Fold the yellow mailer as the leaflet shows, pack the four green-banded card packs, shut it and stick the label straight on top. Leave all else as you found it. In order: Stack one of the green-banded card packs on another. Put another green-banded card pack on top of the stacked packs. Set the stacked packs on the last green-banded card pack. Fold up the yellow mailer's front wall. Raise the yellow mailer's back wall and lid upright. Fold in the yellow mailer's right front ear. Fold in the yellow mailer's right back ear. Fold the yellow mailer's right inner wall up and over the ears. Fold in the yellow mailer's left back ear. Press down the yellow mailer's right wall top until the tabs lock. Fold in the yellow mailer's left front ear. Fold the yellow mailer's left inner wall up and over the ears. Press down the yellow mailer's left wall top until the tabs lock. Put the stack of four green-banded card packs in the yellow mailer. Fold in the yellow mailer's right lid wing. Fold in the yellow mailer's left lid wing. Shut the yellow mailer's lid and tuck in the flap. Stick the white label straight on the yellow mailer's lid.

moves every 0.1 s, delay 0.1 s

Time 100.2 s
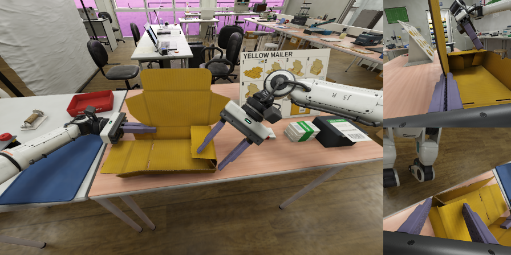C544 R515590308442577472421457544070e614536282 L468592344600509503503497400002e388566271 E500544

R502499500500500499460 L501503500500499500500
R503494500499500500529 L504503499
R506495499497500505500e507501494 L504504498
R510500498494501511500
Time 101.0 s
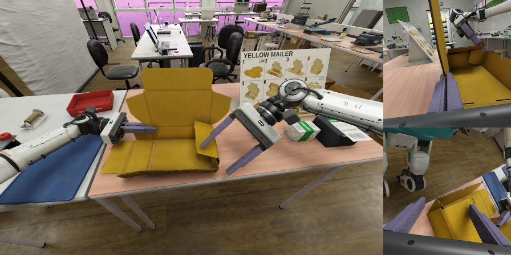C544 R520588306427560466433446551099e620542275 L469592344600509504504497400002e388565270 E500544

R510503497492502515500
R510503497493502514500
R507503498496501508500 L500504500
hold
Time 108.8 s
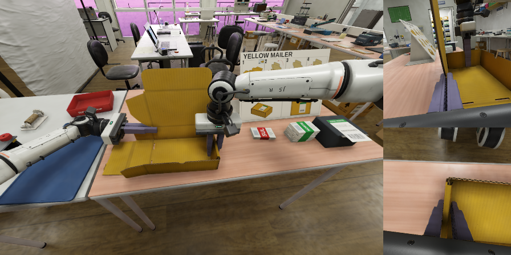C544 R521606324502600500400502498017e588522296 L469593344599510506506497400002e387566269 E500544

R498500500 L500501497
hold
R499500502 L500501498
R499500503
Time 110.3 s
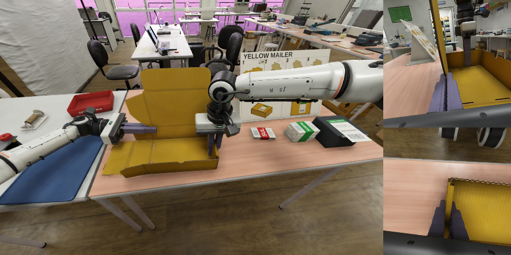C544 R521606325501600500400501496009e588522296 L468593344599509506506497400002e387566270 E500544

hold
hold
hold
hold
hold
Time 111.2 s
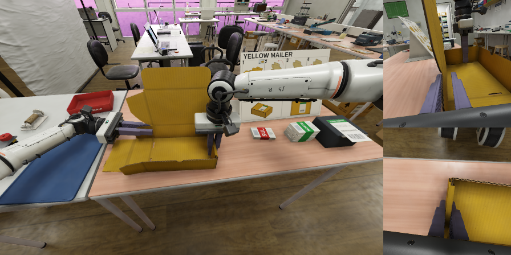C544 R521606325501600501400501497009e588522296 L463594344599516504504498400019e387564270 E500544

L462503504500501511500
L463504504500501511500
L463503504501500511481
L463503504501500511500
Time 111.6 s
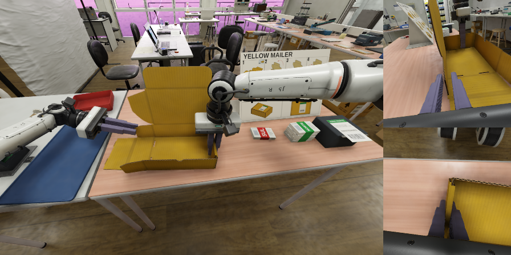C544 R521606325501600501400501498008e588522296 L446595346595532503503499400019e384558270 E500544

L473506513500501513500
L491511530500501516500
L514511529500500515500
L536508510500500510500e503492505
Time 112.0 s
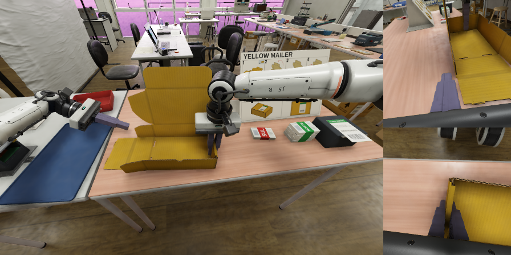C544 R521606325501600501400501498008e588522296 L438598354586550503503500400000e389553277 E500544

L541505487500500505500
L532503468
L528501459
L532500460
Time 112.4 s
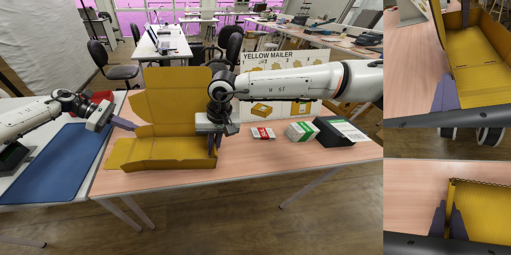C544 R521606325501600501400501498008e588522296 L452601346582557503503501400000e385551273 E500544

L541500472
L546500488
L539500507
L520500525e521501526
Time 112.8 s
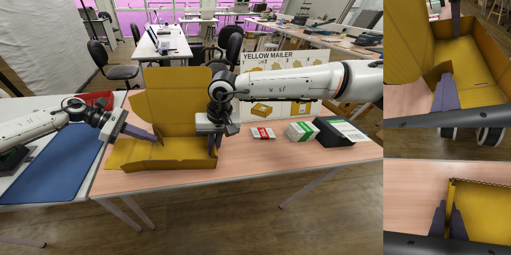C544 R521606325501600501400501498008e588522296 L470601337583556503503500400000e380551268 E500544

L505499527
L500499515
hold
L499500502
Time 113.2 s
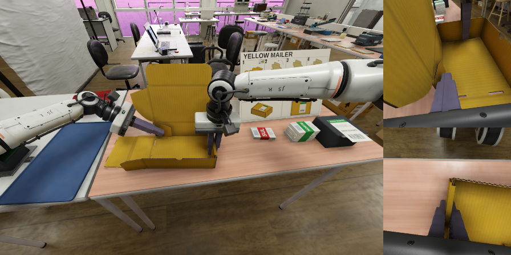C544 R521606326501600501400501500008e588522296 L473600345583556502502500400000e387552276 E500544

hold
hold
L498499490
L497496469
L498494453
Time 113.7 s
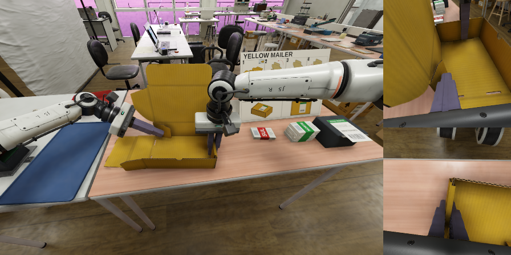C544 R521606325501600501400501499008e588522295 L473600342583556502503500400000e386552274 E500544

L500493448
L510489455500498497520
L526481468500495492500
L537476478500494489500
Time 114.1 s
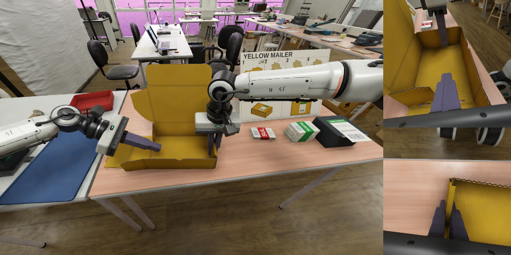C544 R521606325501600501400501499008e588522296 L476596322584553506506501400000e375549260 E500544

L542475484501494487500
L544477488501494488500e503501506
L547482491501495491500
L549488495501497494500
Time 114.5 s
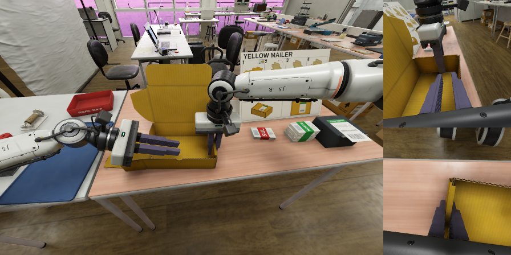C544 R521605325501600501400501499008e588522296 L495585315591538515516501401020e374549258 E500544

L551496499
L549501501
L543502501
L530504501500499500500
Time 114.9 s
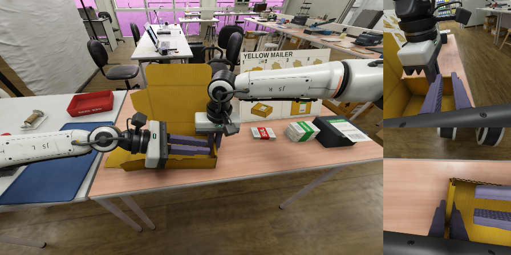C544 R521605325501600501400501499008e588522296 L517583314592534516517500401020e384547274 E500544

L513509501
L501513501
L497515501
R501500500500500498510 L496520500
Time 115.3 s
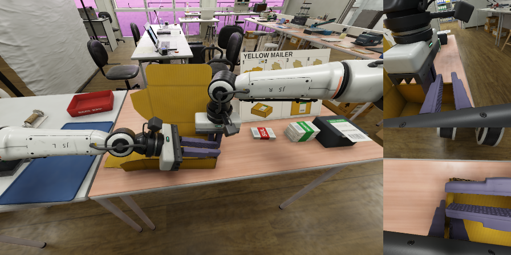C544 R521606325501600501400501499008e588522296 L523586315593533517518501402019e391543281 E500544

R501500500500500498505 L495526500
L495529500
hold
L495529500
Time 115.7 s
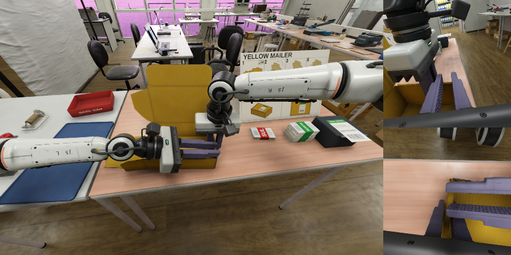C544 R521606326501600500400501499018e588522296 L523586315594528519518504402019e390551279 E500544

hold
hold
hold
hold
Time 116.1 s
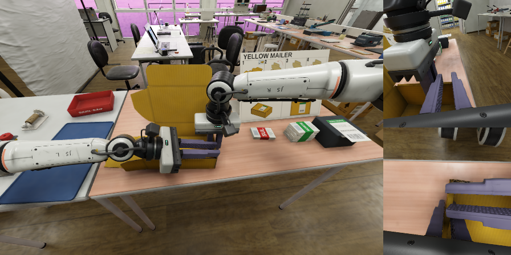C544 R522606326503600501400503499013e587522297 L522586315594528519518504402019e390552279 E500544

hold
R500501503
R500501504
hold
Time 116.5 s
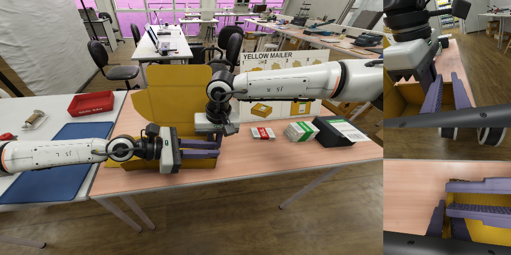C544 R521606326503600501400503499013e587522297 L522586315594528519519504402020e390552279 E500544

hold
hold
hold
hold
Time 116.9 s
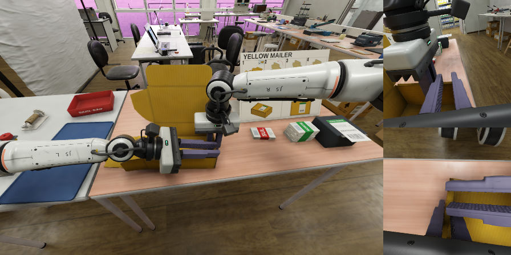C544 R521606326503600501400503499013e587522297 L522586315594528519519503402020e390552279 E500544

hold
hold
R500501501500500500487 L494510501495502507500
L490495502495503507500
